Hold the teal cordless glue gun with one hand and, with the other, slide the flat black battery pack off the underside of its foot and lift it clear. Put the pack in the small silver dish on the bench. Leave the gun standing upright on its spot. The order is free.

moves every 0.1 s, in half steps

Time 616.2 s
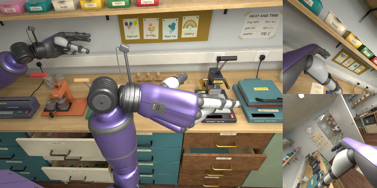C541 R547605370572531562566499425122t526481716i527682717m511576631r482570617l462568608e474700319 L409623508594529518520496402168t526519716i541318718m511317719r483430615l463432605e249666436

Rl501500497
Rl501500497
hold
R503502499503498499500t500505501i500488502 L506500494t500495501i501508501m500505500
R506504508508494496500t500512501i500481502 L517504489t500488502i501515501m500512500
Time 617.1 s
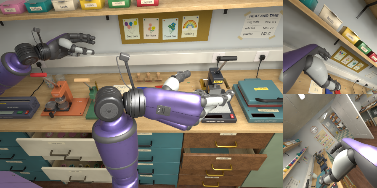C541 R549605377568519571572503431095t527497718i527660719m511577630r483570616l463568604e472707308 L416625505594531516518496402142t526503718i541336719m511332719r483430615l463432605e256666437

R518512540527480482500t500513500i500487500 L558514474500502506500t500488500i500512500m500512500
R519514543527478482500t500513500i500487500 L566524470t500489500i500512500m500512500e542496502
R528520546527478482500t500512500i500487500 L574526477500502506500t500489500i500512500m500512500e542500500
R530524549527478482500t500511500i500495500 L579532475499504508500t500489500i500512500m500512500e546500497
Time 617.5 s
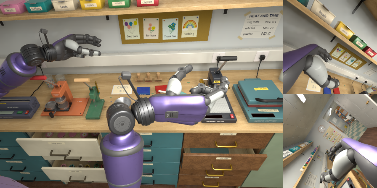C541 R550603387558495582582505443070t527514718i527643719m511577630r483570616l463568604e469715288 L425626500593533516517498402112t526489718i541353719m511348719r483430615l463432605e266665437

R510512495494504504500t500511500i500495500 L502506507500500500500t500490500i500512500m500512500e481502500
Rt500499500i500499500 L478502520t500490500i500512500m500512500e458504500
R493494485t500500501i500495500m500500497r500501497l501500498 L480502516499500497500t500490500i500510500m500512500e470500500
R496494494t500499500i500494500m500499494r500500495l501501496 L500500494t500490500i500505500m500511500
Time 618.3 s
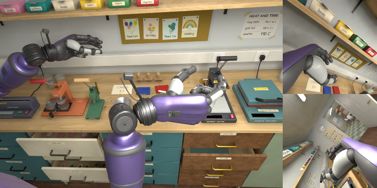C541 R551604388557495582582505443045t527530717i527626718m511576622r483571609l463570598e470714290 L427626501593533516518497402069t526468718i541374719m511371719r483430615l463432604e265665437

R511508504508496496500t499499501i499509501m500500508r500500504l500499503 L504500495t501488498i500505499m500506498r500500498l500500498
R516510516513490492500t500493501r500500504 L502494494t500501500i500497500m500499500r500500502l501501501
R520512528519486488500t500498500r500500503l501500502 L500488494
R522512535524482485500i500501500 L499484491i500496501m500497501l501500501
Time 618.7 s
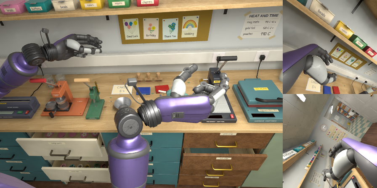C541 R553604391553488584585505448050t526529718i526635719m511576629r483570613l462569602e469716283 L427626501593533516517497402060t527461717i541375719m511374718r483430615l463432603e265665437

R525516538527480484500 L499486491
R525522536525476483500 L501486492
R522530533518472485500 L503486492
R522536527511468487500 L501484492
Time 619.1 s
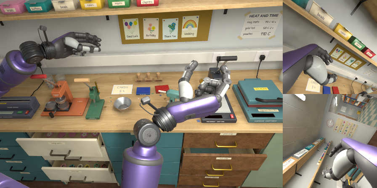C541 R557605402532466588594501466051t526529717i526635719m511576630r483570616l463569604e470717269 L426622500593533516518497402065t526464717i541372720m511372719r483429616l463432604e265663438

R523540519503466491500 L499484491
R523540514497466490500 L498484493e489490507
R522540510491466490500 L500486494e489490507
R520542509488468492500 L500486494
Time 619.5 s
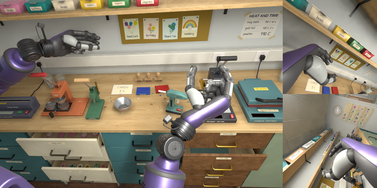C541 R559613408505463593599493492051t526529717i526635719m511576630r483570616l463569604e483711248 L425619499593533516518497402065t526464717i541372720m511372719r483429616l463432604e265661439

R518536504485472495500e597428434 L501486492
R515532501485474495500e599420441 L499488491
R514528503485476495500e606404444 L498488493
R516530503485476495500e609392449 L498488493
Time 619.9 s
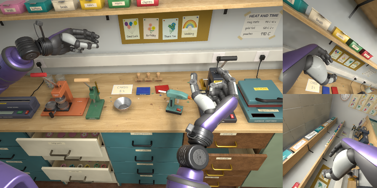C541 R560620410483471594598488514051t526529717i526635719m511576630r483570616l463569604e500696231 L424616499593533516518497402065t526464717i541372720m511372719r483429616l463432604e265660440

R516530503484474492500e603384460 L500486494
R513534505482472492500e602378470 L500488494
R513534505482470492500 L501486492
R515536505479470493500 L499488491
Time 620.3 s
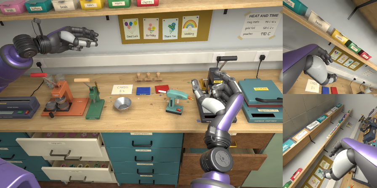C541 R561627411462482591592485536051t526529717i526635719m511576630r483570616l463569604e516676221 L424613498593534516517497402065t526464717i541372720m511372719r483429616l463432604e266658441

R517534506479470493500e585384517 L500484494
R516534508480470491500e575400535 L500484494
R514534509478470490500e565416550 L498486493
R514532507480472491500 L500488494
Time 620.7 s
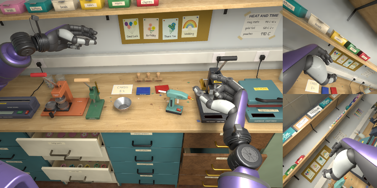C541 R562634413442493581581485556051t526529718i526635719m511576630r483570616l463569604e528660224 L423610497593533516518497402065t526464717i541372720m511372719r483429616l463432604e266657441

R513530505482476492500e548442561 L501486492
R513530507482478490500e540456567 L501488492
R511530506482480490500e533470575 L501488492
R510526508484482490500e527480581 L500490494
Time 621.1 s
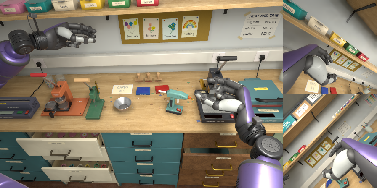C541 R563641415424506565564488576051t526529718i526635719m511576630r483570616l463569604e534654236 L422607496593533516518497402065t526464717i541372720m511372719r483429616l463432604e267655442

R510528508484482492500e520488588 L500490494
R510528508484480490500e516494599 L501490492
R509530510484480490500e511498608 L501488492
R507530511486480491500e507498615 L501490492
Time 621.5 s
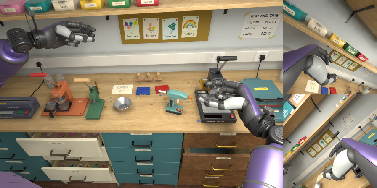C541 R565648416415516550550494587051t526529718i526635719m511576630r483570616l463569604e537653253 L422605496593534516518497402065t526464717i541372720m511372719r483429616l463432604e267654443

R507530511488480492500e502494621 L500488494
R505528510488480492500e501484623 L500488494
R503526510488482492500e498478614 L500490494
R501520504492488493500e501478594 L502494494
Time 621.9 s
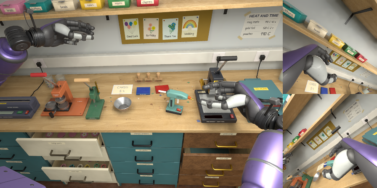C541 R566654418409523534535500594051t526529718i526635719m511576630r483570616l463569604e538650273 L421602495593533516518497402065t526464717i541372720m511372719r483429616l463432604e267652443

R500510500496494494500
hold
hold
hold
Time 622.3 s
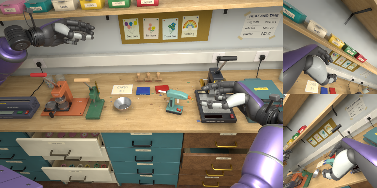C541 R565655418408526530532501595051t526529718i526635719m511576630r483570616l463569604e538648276 L421602495593533516517497402065t526464717i541372720m511372719r483429616l463432604e267652443

R501504496
hold
R503506492 L505500493
R501508492 L505500491
